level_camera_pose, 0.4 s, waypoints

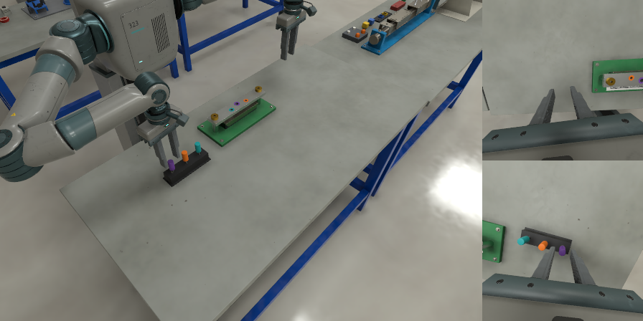R -223 742 658, 0 100 0, -61 0 -79, 40. L 180 675 1150, 0 100 0, -64 1 -77, 40. Base. Camera 843, 0 75 66, 100 0 0
R444685415500600500439500421040 L545669538500600500436501423040 B500500500

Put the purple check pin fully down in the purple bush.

R444693415
